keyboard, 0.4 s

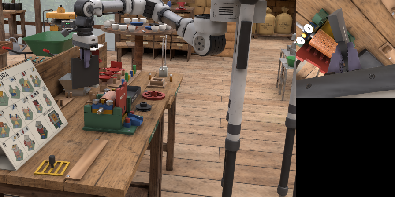R -249 352 1560, -1 100 0, -70 -1 71, 10. Base. Camera 1399, 1 30 95, 100 -2 0

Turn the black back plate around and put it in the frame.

> d33 r6 s16 q28 x10
